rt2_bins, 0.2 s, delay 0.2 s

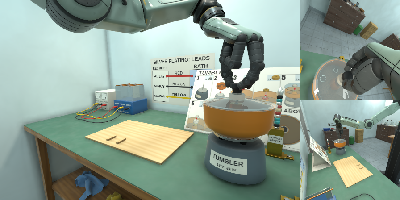R 752 -146 238, 0 0 -100, -23 -97 0, 23, tips 20 35 149, 31 76 151, 8 77 150, -13 52 67. Camera 334 -336 272, 59 79 -18, 79 -61 -4

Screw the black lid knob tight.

0 127 128 128 127 127 168 197 128 127 128 128 129 128 128 129 128 128 128 128
